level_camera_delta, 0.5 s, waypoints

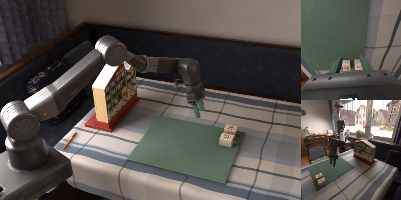R 178 1004 1534, 22 97 -9, 39 0 92, 55. Base. Camera 1134, -2 52 85, 100 5 0

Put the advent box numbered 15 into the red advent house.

R607539417495500489500 B500500500
